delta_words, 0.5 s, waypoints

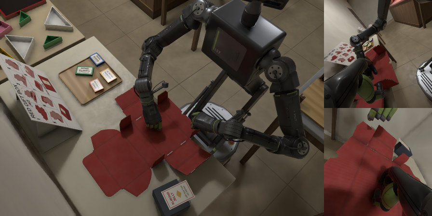R 25 1176 622, 0 100 -2, 43 -2 -90, 9, tips 17 30 103, 18 65 104, 6 44 70, -10 41 62, -21 39 56. L 222 1083 569, -14 98 11, 73 18 -66, 14, tips 17 -27 106, 17 -68 108, 6 -43 75, -10 -40 66, -21 -39 59. Base. Camera 1171, 4 85 52, 100 -5 0

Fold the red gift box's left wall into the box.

R down 18 away 5 tipaway 1 tipright 1 open 3t500498503i499501503m500500500r500500500l500500500 L left 1 down 23 away 5 tipaway 0 close 1t499500500i500500500m500500500r500500500l500500501 B500500500
